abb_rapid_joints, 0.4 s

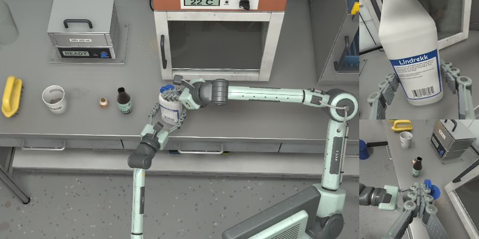R joints -36 141 61 94 -77 56 37, 667 -136 244, 71 21 -67, 29 -96 0, 0. L joints 59 10 -44 80 -100 43 -29, 700 -173 69, 38 -91 -17, -92 -38 0, 78. Torso joints 255. Camera 27 339 1565, 37 -30 -88, -68 -73 -4
T_ROB_R: MoveAbsJ [-35.9,140.8,61.0,94.4,-76.7,56.0,37.0], vmax, fine, tool0;
T_ROB_R: g_MoveTo 0.0;
T_ROB_L: MoveAbsJ [59.0,9.9,-43.8,79.9,-100.3,42.6,-28.6], vmax, fine, tool0;
T_ROB_L: g_MoveTo 78.3;
Set_torso [255.2];

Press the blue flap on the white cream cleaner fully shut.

T_ROB_R: MoveAbsJ [-37.9,138.9,61.8,90.7,-76.0,56.7,31.6], vmax, fine, tool0;
T_ROB_R: g_MoveTo 0.3;
T_ROB_L: MoveAbsJ [59.1,10.0,-43.8,80.1,-100.3,42.6,-28.4], vmax, fine, tool0;
T_ROB_L: g_MoveTo 75.0;
